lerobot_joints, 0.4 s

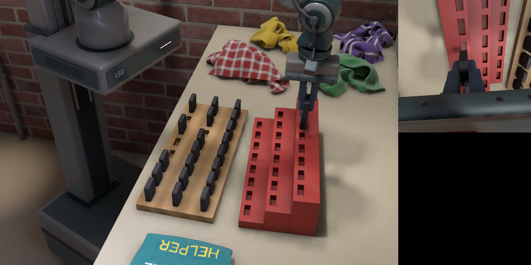R joints 5 49 12 76 -11 57 -106, 676 24 198, -1 0 -100, -91 -42 1, 11. Torso joints 574. Base. Camera 1021 -840 821, -48 63 -61, 81 59 -3
{"j1.pos": 4.7, "j2.pos": 48.9, "j3.pos": 11.9, "j4.pos": 76.2, "j5.pos": -10.9, "j6.pos": 56.7, "j7.pos": -105.9, "grip.pos": 10, "t1.pos": 574.4, "forward.pos": 0.0, "left.pos": 0.0, "turn_left.pos": 0.0}

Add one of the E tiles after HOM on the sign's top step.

{"j1.pos": 4.7, "j2.pos": 51.6, "j3.pos": 11.5, "j4.pos": 77.5, "j5.pos": -11.5, "j6.pos": 52.1, "j7.pos": -105.5, "grip.pos": 0, "t1.pos": 574.5, "forward.pos": -0.1, "left.pos": 0.0, "turn_left.pos": 0.0}
